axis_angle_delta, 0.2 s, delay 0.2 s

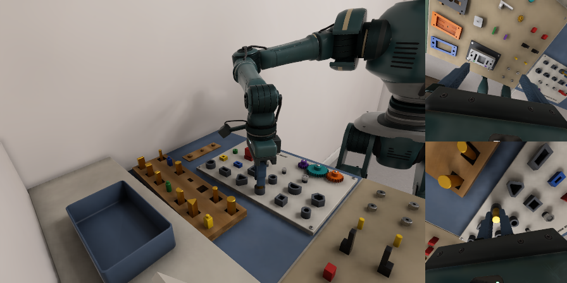R 492 -313 57, 1 -1 -100, -80 -60 0, 16. L 523 98 271, 0 0 -100, 0 -100 0, 110. Base. Camera 959 -111 420, -72 -53 -44, -56 83 -8

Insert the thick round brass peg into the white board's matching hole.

right position: 0.0 0.0 -0.6; rotation: 0.21 0.98 -0.02 0.2; gripper: 0.9
base: 0.0 0.0 0.0
